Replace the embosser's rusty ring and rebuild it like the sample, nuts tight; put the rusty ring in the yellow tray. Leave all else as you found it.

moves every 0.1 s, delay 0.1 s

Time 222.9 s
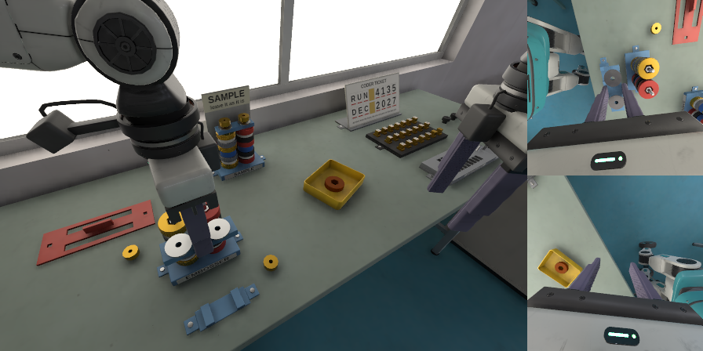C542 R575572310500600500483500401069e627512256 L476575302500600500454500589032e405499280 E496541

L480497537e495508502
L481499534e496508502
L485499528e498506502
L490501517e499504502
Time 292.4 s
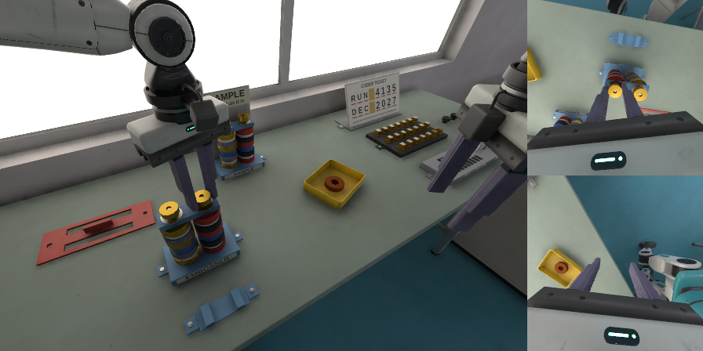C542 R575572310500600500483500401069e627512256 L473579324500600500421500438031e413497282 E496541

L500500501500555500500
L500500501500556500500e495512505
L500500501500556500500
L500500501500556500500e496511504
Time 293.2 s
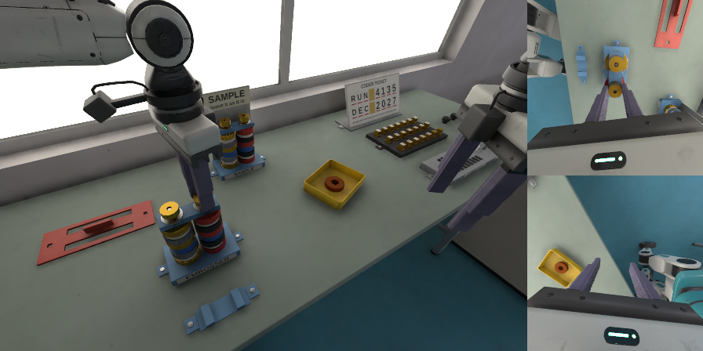C542 R575572310500600500483500401069e627512256 L473580324500600500447500585031e408507286 E496541

L501500500500555500500e499509503
L501500500500556500500
L501500500500556500500e499509503
L501500500500556500500
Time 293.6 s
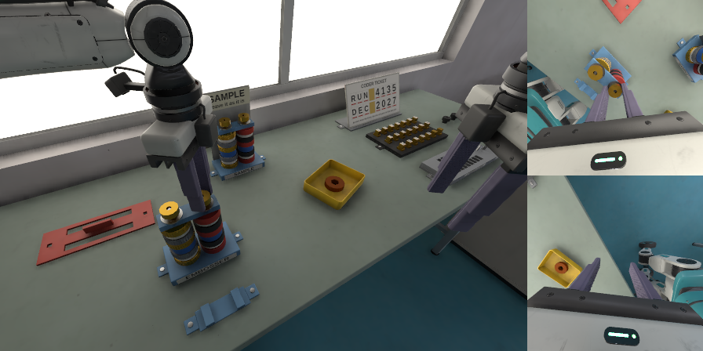C542 R575572310500600500483500401069e627512256 L473579324500600500537500593031e407513288 E496541

L501500500500556500500e500506502
L501500500500556500500
L501500500500556500500e500502501
L501500500500556500500
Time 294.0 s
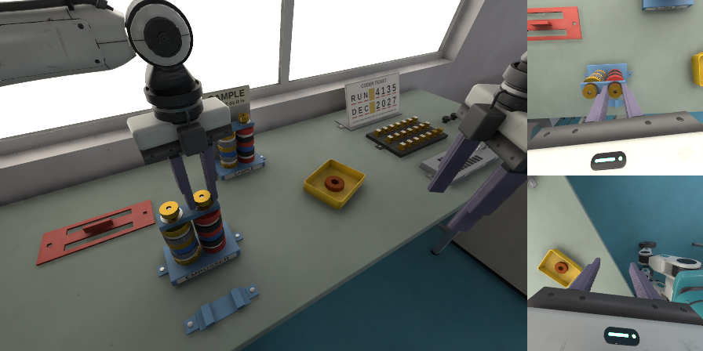C542 R575571310500600500483500401069e627512256 L473579324500600500590500544031e407515289 E496541

L501500500500556500500e500503501
L500500500500556500500
L500500500500556500500
L500500500500556500500e500507502
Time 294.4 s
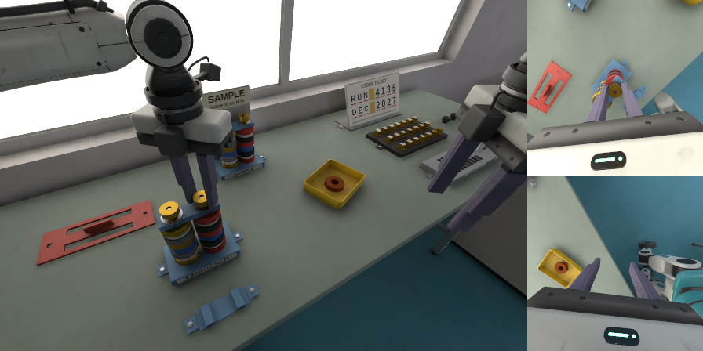C542 R575572310500600500483500401069e627512256 L473579324500600500593500463031e407517289 E496541

L500500500500552500510
L500500500500532500508
L500500500500512500500
hold
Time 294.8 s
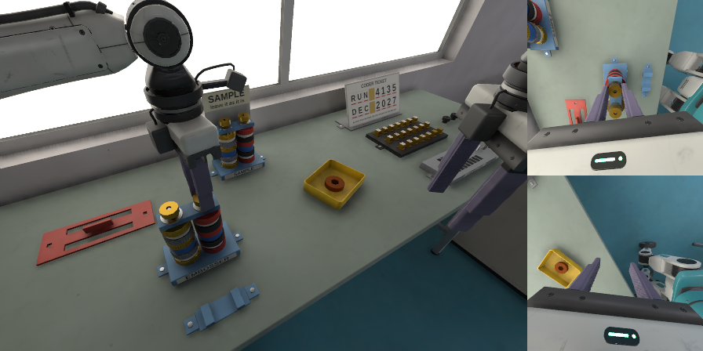C542 R575572310500600500483500401069e627512256 L473579324500600500556500417040e407520290 E496541

L500501500500496500500
L500501500500478500500e501494499
L500500500500459500500
L500499500500449500500
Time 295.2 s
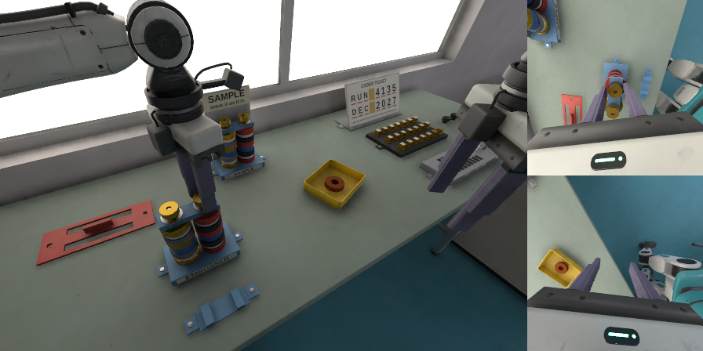C542 R575572310500600500483500401069e627512256 L473580324500600500572500431039e407519290 E496541

L500500500500448500500e501495499
L500500500500448500500
L500500500500448500500e501492498
L500500500500448500500
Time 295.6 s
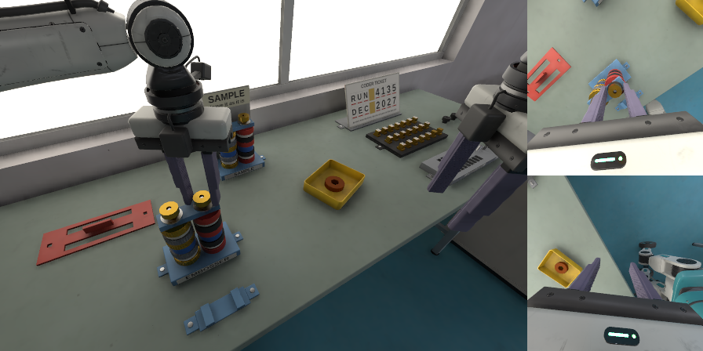C542 R575572310500600500483500401069e627512256 L473580324500600500600500502039e407517289 E496541

L500500500500447500500e501491497
L500500499500447500500
L500499500500448500500e501491497
L500500500500448500500
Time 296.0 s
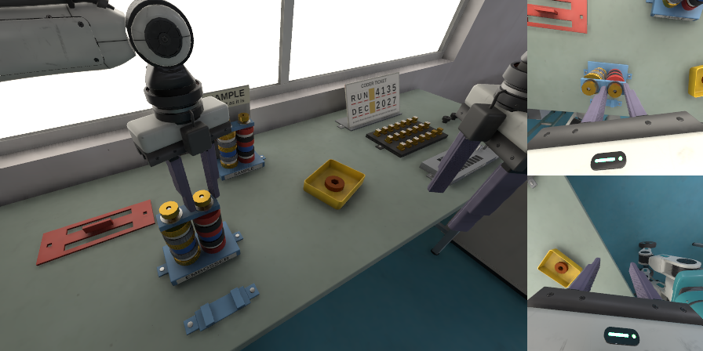C542 R575572310500600500483500401069e627512256 L473579324500600500569500572039e407513288 E496541

L500500500500452500481
L501500500500470500500e501494498
L500500500500489500500
hold
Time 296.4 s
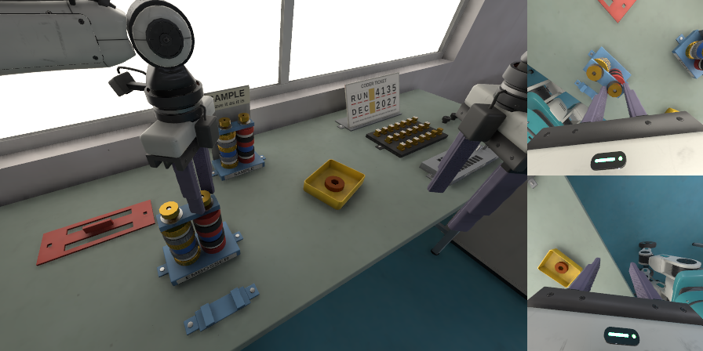C542 R575572310500600500483500401069e627512256 L474580324500600500520500598039e408510287 E496541

hold
hold
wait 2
L500500500500520500500
L500500500500541500500
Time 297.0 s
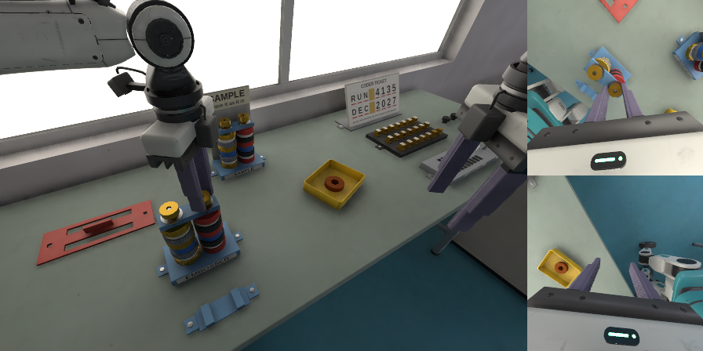C542 R575572310500600500483500401069e627512256 L473580324500600500523500597031e408510287 E496541

L500500500500549500500e499506502
L500500501500549500500
L500500501500549500500
L500500501500546500500e499506502
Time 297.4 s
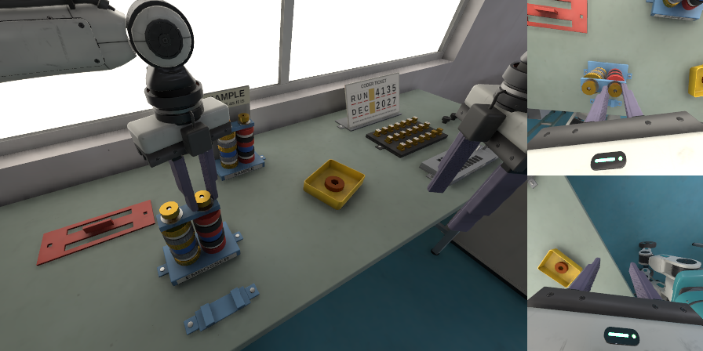C542 R575572310500600500483500401069e627512256 L473580324500600500586500550031e407514289 E496541

L500500501500529500500
L501500500500511500500
hold
hold
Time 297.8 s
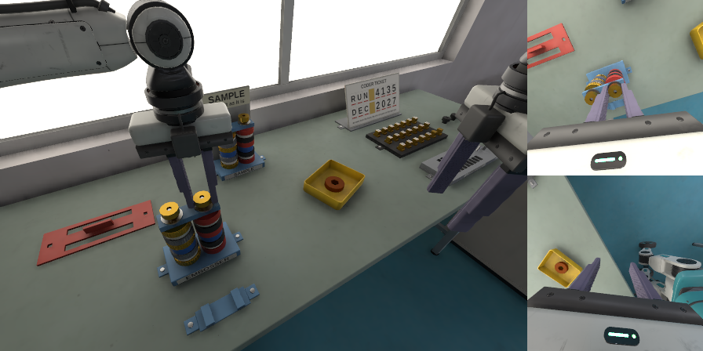C542 R575572310500600500483500401069e627512256 L473580324500600500596500527031e407515289 E496541

L501500500500517500500
L500500500500533500500
L500500500500539500500e499505501
L500500500500537500500
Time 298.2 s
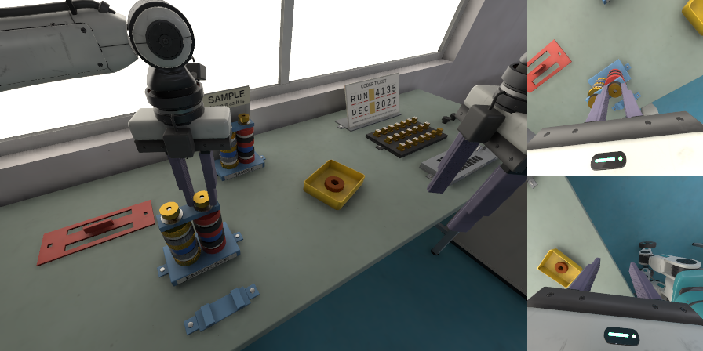C542 R575572310500600500483500401069e627512256 L473580324500600500599500488029e407517289 E496541

L500500500500524500500
hold
L500500500500503500500
hold
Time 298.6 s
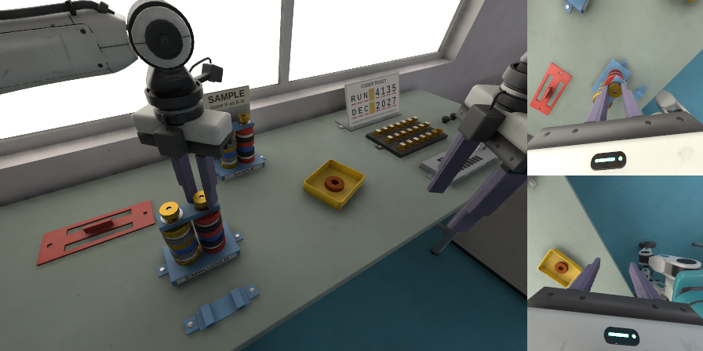C542 R575572310500600500483500401069e627512256 L473580324500600500595500469029e407518290 E496541

L500500500500506500500
L500500500500524500500
L500500500500540500500e500503501
L500500500500531500500
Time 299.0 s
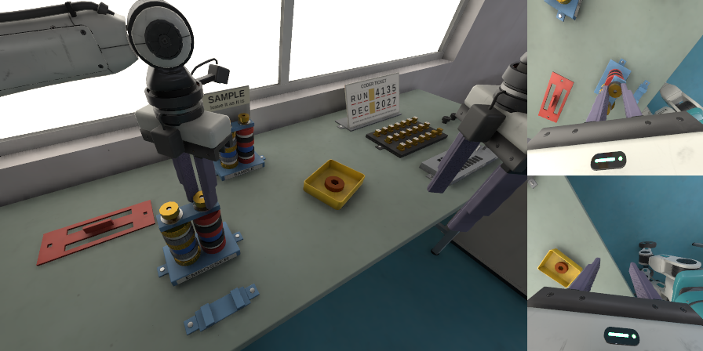C542 R575572310500600500483500401069e627512256 L473580324500600500586500450030e407518290 E496541

hold
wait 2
L500500500500502500511
hold
hold
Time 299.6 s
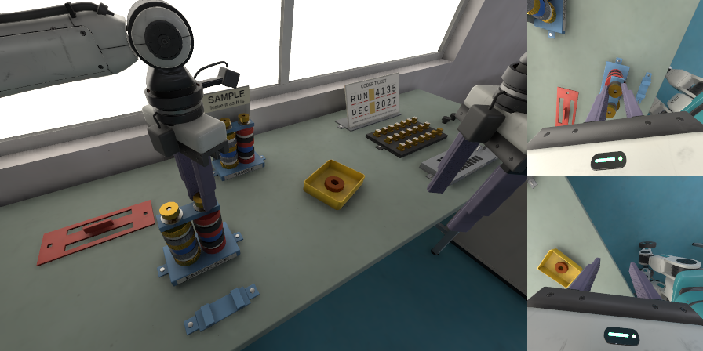C542 R575572310500600500483500401069e627512256 L473580324500600500576500435031e407519290 E496541

hold
hold
hold
L500496500
L500488500
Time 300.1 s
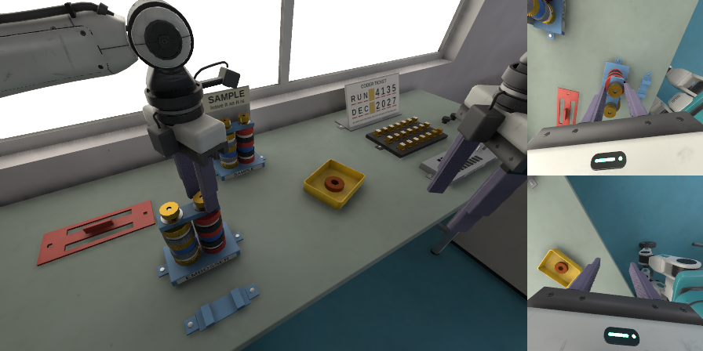C542 R575572310500600500483500401069e627512256 L473580324500600500575500434042e407519290 E496541

L498480499500495500500
L495476496500486500500
L489479494500473500519e493486491
L484486491500459500500e486487487
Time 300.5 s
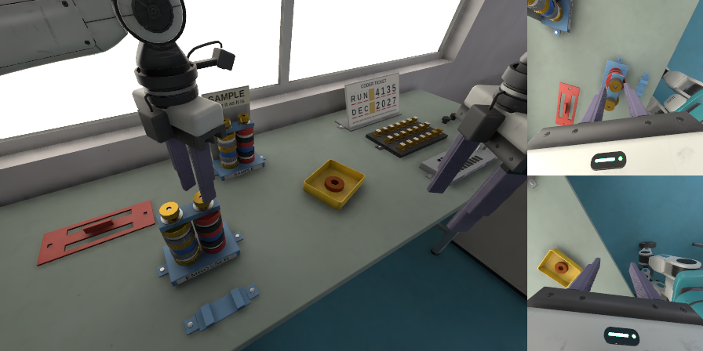C542 R575572310500600500483500401069e627512256 L472572323500600500581500441042e406516289 E496541

L480493489499451500533e482490485
L479495488499448500500e481492484
L479495488500446500540e482492484
L479495488500446500521e482492483
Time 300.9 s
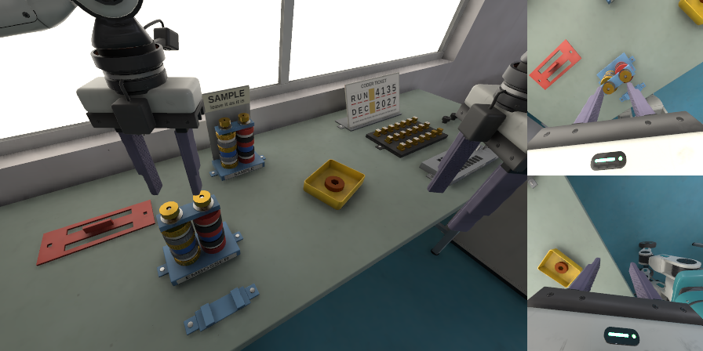C542 R575572310500600500483500401069e627512256 L464568319500600500600500506067e399511283 E496541

L479495488499447500505e483492482
L479495488499447500500e485492482
L480495488500447500500e485493481
L480495488500448501500e486494481
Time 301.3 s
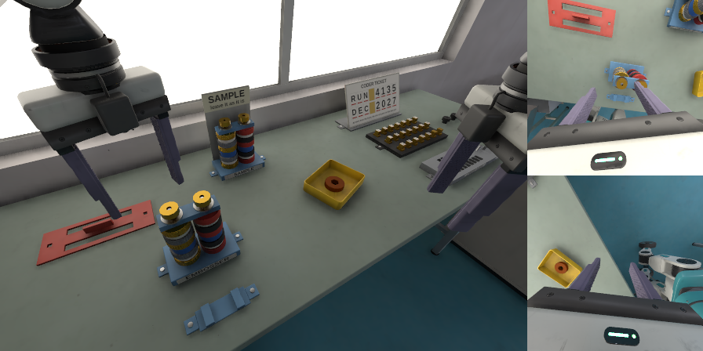C542 R575572310500600500483500401069e627512256 L455566314501600500565500576090e391507275 E496541

L483495490499456500500e489495484
L488497493499469500500
L493499496499482500500
hold
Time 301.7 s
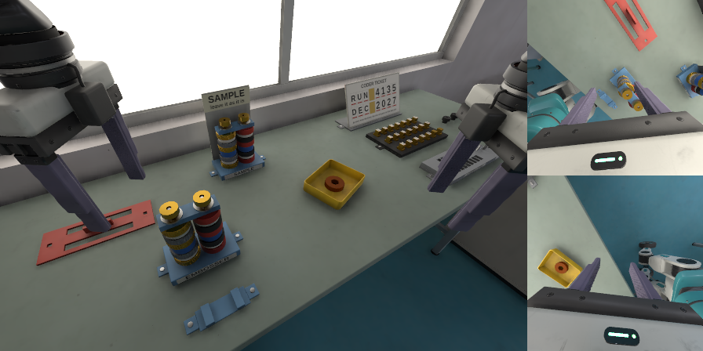C542 R575571310500600500483500401069e627512256 L448564310501600500506500600090e386505268 E496541

L500499500500499501500
hold
L500500500500500500500
hold
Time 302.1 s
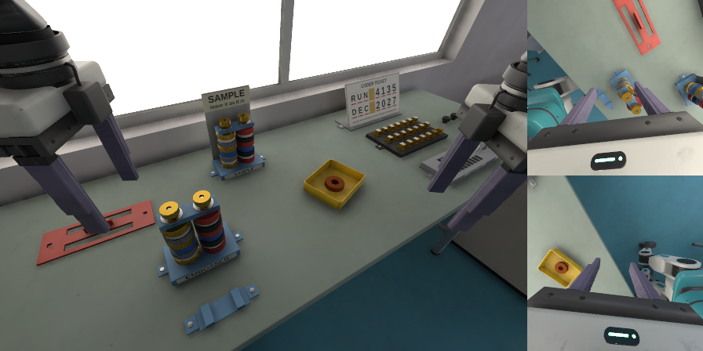C542 R575572310500600500483500401069e627512256 L447563310500600500500500600090e386505268 E496541

hold
hold
hold
hold
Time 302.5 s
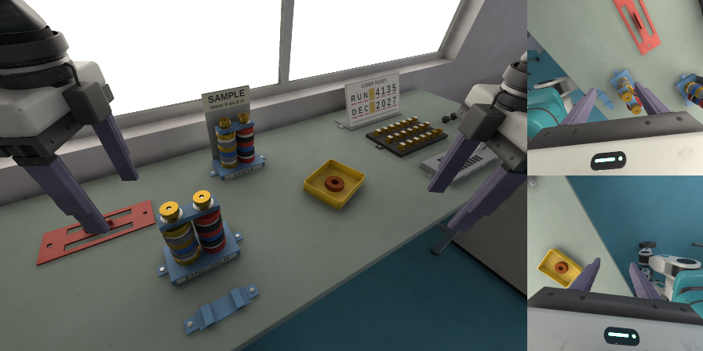C542 R575572310500600500483500401069e627512256 L447563310500600500500500600090e385505268 E496541

hold
hold
hold
hold
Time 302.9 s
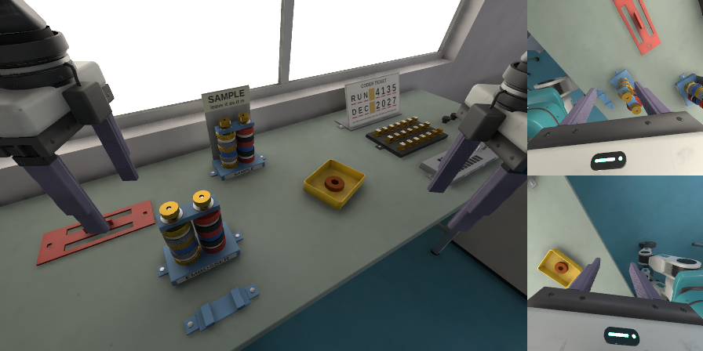C542 R575572310500600500483500401069e627512256 L447563310500600500500500600090e385505268 E496541

hold
hold
hold
hold
